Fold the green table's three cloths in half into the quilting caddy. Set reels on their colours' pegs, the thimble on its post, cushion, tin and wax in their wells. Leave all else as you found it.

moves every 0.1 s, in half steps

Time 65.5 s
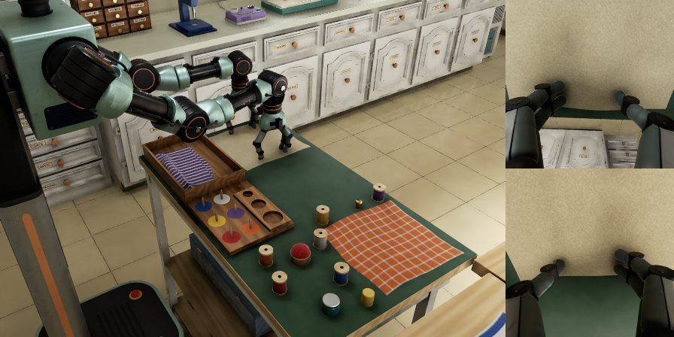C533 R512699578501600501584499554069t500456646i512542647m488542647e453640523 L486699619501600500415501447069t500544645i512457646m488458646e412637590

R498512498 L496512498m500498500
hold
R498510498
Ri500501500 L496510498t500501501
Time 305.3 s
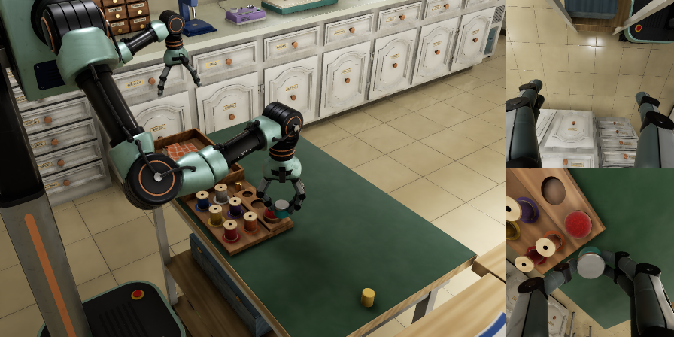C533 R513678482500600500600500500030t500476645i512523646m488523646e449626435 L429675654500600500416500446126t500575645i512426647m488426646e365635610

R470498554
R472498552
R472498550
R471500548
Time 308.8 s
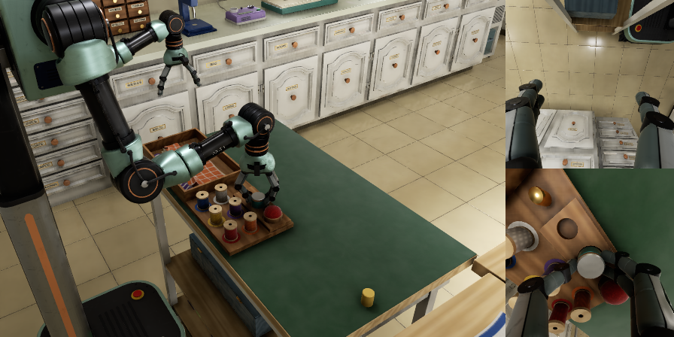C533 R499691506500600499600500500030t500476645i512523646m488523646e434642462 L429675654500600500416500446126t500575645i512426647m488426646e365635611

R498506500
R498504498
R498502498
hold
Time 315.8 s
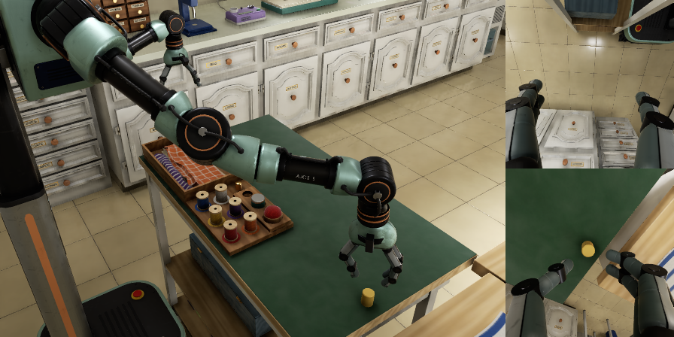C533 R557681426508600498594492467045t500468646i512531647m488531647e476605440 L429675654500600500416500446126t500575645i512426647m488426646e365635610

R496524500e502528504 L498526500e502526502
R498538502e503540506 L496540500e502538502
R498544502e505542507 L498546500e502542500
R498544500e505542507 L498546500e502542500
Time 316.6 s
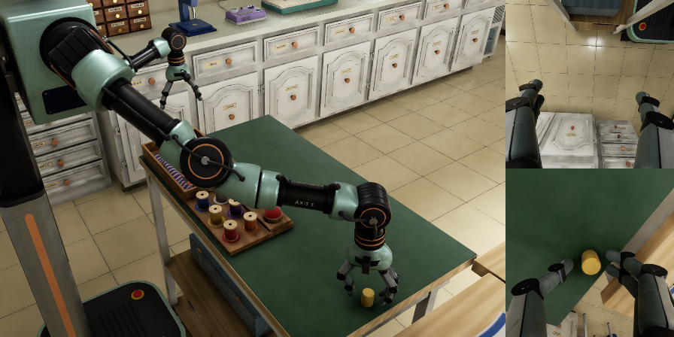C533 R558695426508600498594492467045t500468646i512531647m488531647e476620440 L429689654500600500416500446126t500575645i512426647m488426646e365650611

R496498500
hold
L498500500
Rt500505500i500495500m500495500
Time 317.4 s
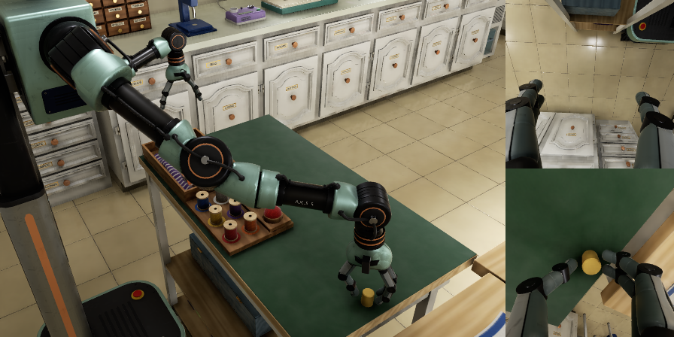C533 R557695426508600498594492467032t500475646i512524647m488524646e476620440 L429689654500600500416500446126t500575645i512426647m488426646e365650611

R498498500t500505500i500495500m500495500
Rt500505500i500495500m500495500
Rt500505500i500495500m500495500
Rt500505500i500495500m500495500
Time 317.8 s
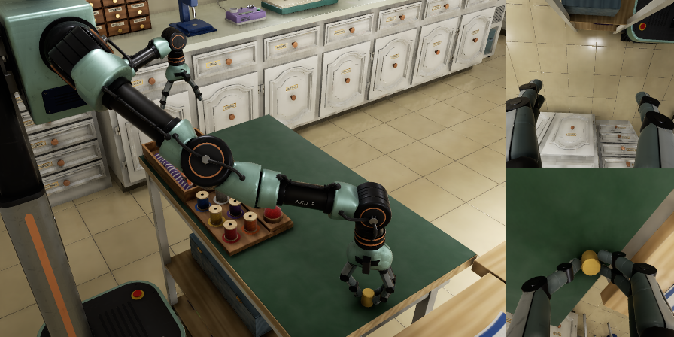C533 R558696426508600498594492467021t500480646i512518647m488519647e476620441 L429689654500600500416500446126t500575645i512426647m488426646e365650611

Rt500505500i500495500m500495500
Rt500500499i500495500m500501500
Rt500503499i500499499m500498499
Rt500506497i500497498m500495498
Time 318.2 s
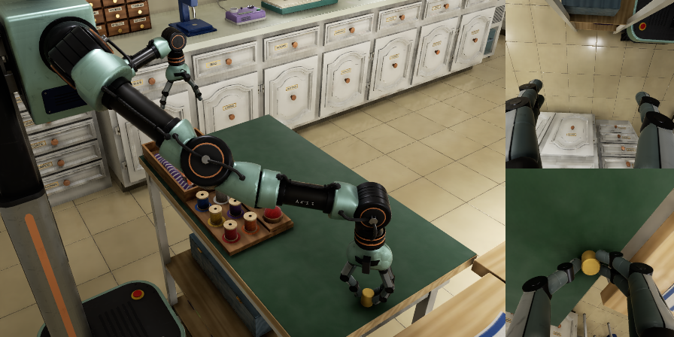C533 R558695426508600498594492467020t500480646i512516647m488518647e476620441 L429689654500600500416500446126t500575645i512426647m488426646e365650611

Rt500509497i500496498m500494498
Rt500507498
hold
hold
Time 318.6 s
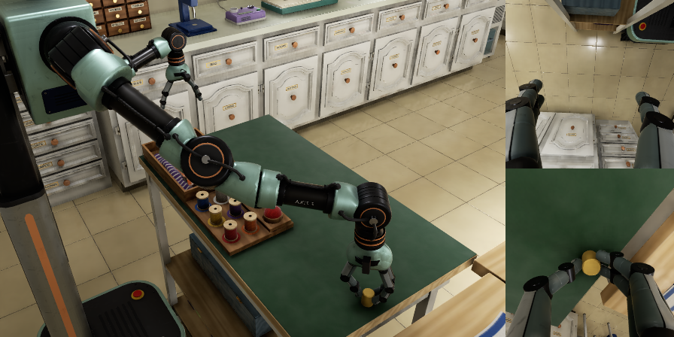C533 R558696426508600498594492467018t500482645i512516646m488518647e476620441 L429689654500600500416500446126t500575645i512426647m488426646e365650611

R496494500 L498496500
R496484500e500488502 L498486500e502486502
R496468500e502470504 L498470500e502470500
R496452500e500460502 L496456500e502458502
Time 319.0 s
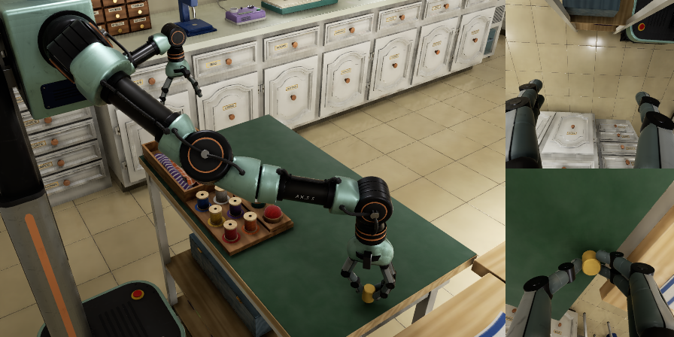C533 R558691426508600498594492467018t500482645i512516646m488518647e476617440 L429685654500600500416500446126t500575645i512426647m488426646e365647611

R496446500e500458498 L496450500e502456504
R496446500e500458498 L496448500e504456504
R496456500e500460502 L498456500e504458502
R496468502e505460509 L498468500e502460498
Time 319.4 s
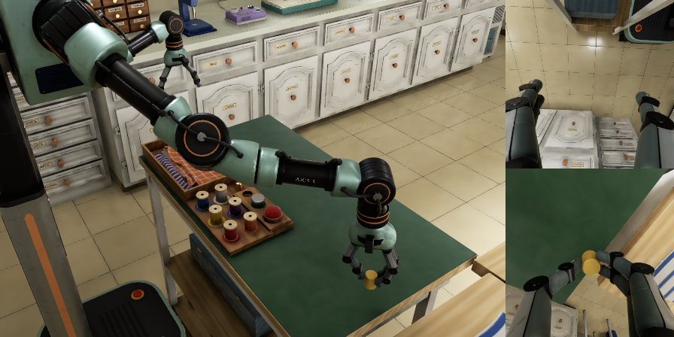C533 R558681426508600498594492467018t500482645i512516646m488518647e475608439 L429674654500600500416500446126t500575645i512426647m488426646e365638611

R496484502e506474513 L498486500e502474498
hold
hold
hold
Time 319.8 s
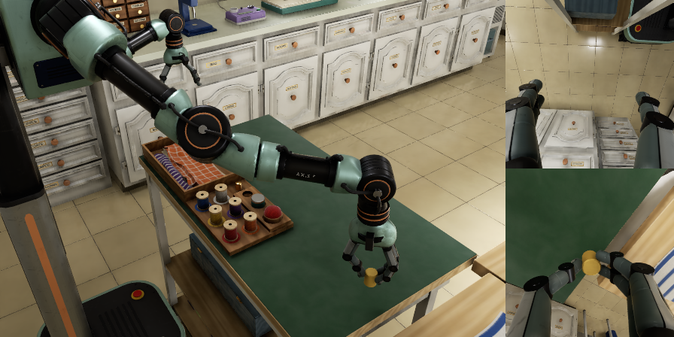C533 R558680427508600498594492467018t500482645i512516646m488518647e476604441 L429674654500600500416500446126t500575645i512426647m488426646e365634610

hold
R487494512498498500500
R479492527498494500500
R472492536500492498500
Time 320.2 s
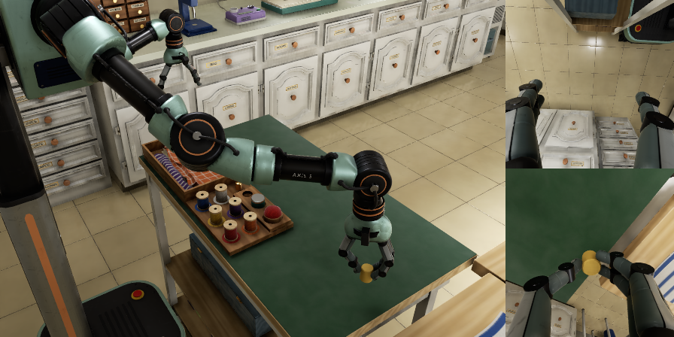C533 R555679430508600497595491469018t500482645i512516646m488518647e473607438 L429674654500600500416500446126t500575645i512426647m488426646e365634610

R468492540502492498500
R465494544502492500500
R463494547500492502500t500507498
R462494551500490502500i500495498m500493498
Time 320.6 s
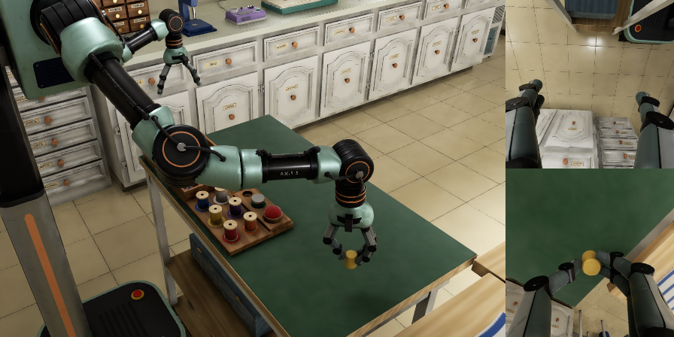C533 R548679440508600498597491476018t500482645i512516646m488518647e465610431 L429674654500600500416500446126t500575645i512426647m488426646e365634611

R462492555500488500500
R458492555502488500500
R456494555502490500500
R455494560500490500500t500508497i500495499
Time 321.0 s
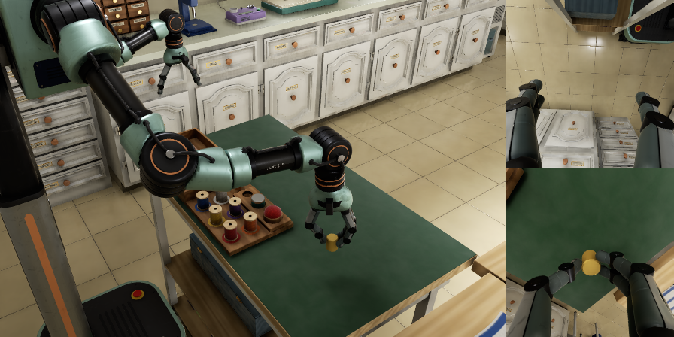C533 R539678453509600498598491484017t500482646i512516646m488517646e459612427 L429674654500600500416500446126t500575645i512426647m488426646e365634611

R455494562500488500500
R453494562500486502500
R451496562500486502500t500509497i500494498m500493498
R451496562502488500500
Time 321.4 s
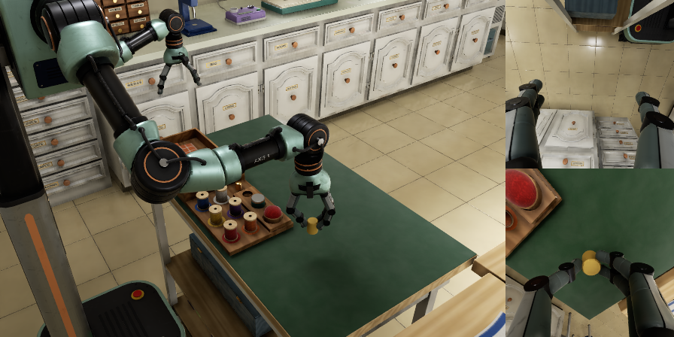C533 R529677466509600499599491494017t500482646i512516646m488518647e455616428 L429674654500600500416500446126t500575645i512426647m488426646e365634610

R449496564502488500500
R447494567500486500500
R449496564500486500500
R451496562500488500500
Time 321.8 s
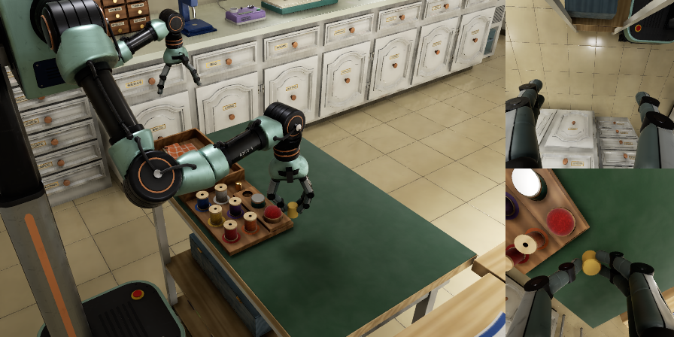C533 R519677481509600500599491504017t500482646i512516646m488518647e450623432 L429674654500600500416500446126t500575645i512426647m488426646e365634610

R451496562500488500500
R451498562500486500500
R453498560500488502500
R453498560500488502500
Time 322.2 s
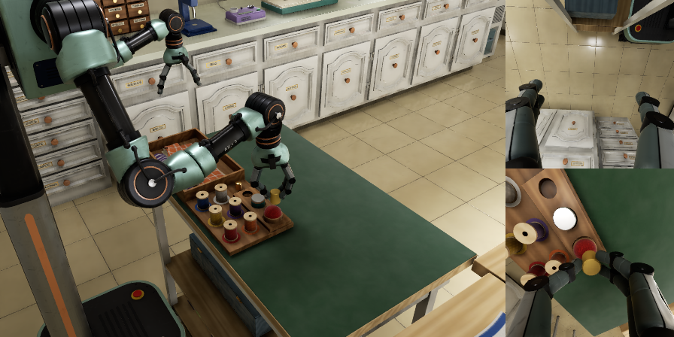C533 R509677494509600501599491513017t500482646i512516646m488518647e443632443 L429674654500600500416500446126t500575645i512426647m488426646e365634610

R455500560500488500500
R456502555500488500500
R460504551500490500500
R461506549500490500500
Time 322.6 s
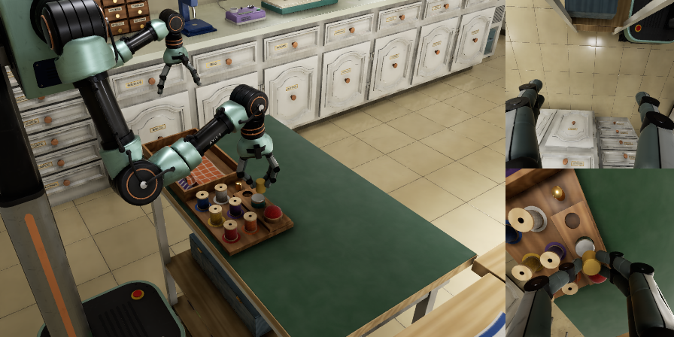C533 R500678507509600502597491522017t500482646i512516646m488518647e435640457 L429674654500600500416500446126t500575645i512426647m488426646e365634610

R465506544500490500500
R466508540500492500500
R470512536500492500500
R475516531500492500500
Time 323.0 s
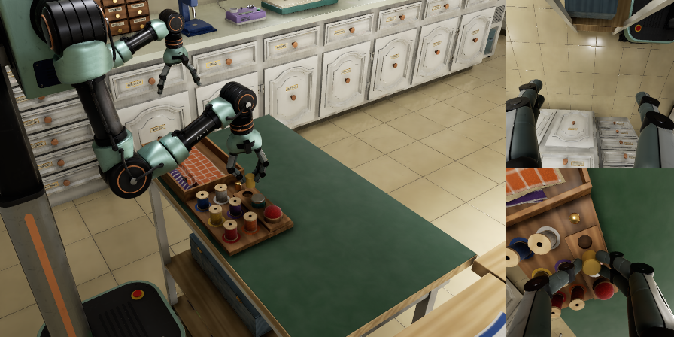C533 R493680516509600503596491528017t500482646i512516646m488518647e426644470 L429674654500600500416500446126t500575645i512426647m488426646e365634610

R479518525500494500500
R487510514
hold
hold
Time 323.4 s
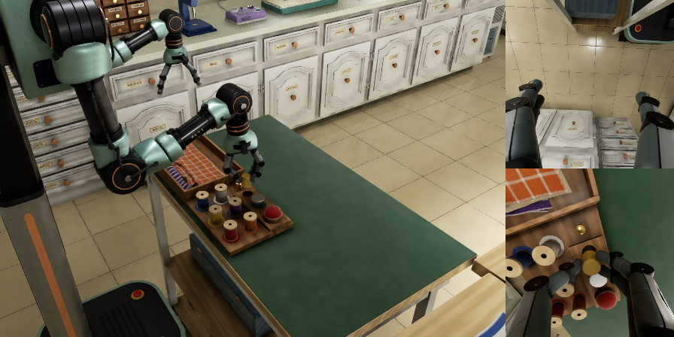C533 R491682518509600503595491530017t500482646i512516646m488518647e422644475 L429674654500600500416500446126t500575645i512426647m488426646e365634610

hold
hold
hold
R500500498
hold
